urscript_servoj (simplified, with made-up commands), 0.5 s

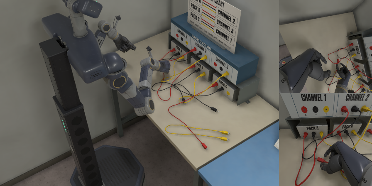R joints 2 29 -54 80 -9 -58 94, 548 87 889, 22 54 -81, 93 -38 0, 14, tips 15 26 124, 15 67 125, 7 44 74, -10 40 66, -22 39 59. L joints 63 12 -44 130 32 -106 106, 419 211 1029, 52 -73 -43, -18 -60 78, 13, tips 15 -27 124, 15 -67 125, 7 -44 74, -10 -40 66, -21 -39 60. Torso joints 643. Base. Camera -382 -1312 2266, 34 64 -69, 85 -52 -6
right: servoj([0.0334, 0.5057, -0.9496, 1.3900, -0.1500, -1.0097, 1.6410])
right: rq_move(218)
right: set_thumb([0.015, 0.026, 0.124])
right: set_index([0.015, 0.067, 0.125])
right: set_middle([0.007, 0.044, 0.074])
right: set_ring([-0.010, 0.040, 0.066])
right: set_little([-0.022, 0.039, 0.059])
left: servoj([1.0997, 0.2138, -0.7659, 2.2617, 0.5594, -1.8574, 1.8545])
left: rq_move(220)
left: set_thumb([0.015, -0.027, 0.124])
left: set_index([0.015, -0.067, 0.125])
left: set_middle([0.007, -0.044, 0.074])
left: set_ring([-0.010, -0.040, 0.066])
left: set_little([-0.021, -0.039, 0.060])
set_torso([0.643])
set_base([0.000, 0.000, 0.0000])

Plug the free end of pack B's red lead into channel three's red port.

right: servoj([-0.0564, 0.5375, -0.9305, 1.2498, -0.2008, -0.9514, 1.7533])
right: rq_move(219)
right: set_middle([0.006, 0.044, 0.075])
right: set_ring([-0.010, 0.040, 0.065])
left: servoj([1.1005, 0.2133, -0.7655, 2.2619, 0.5599, -1.8573, 1.8534])
left: rq_move(218)
set_base([0.000, 0.000, -0.0001])
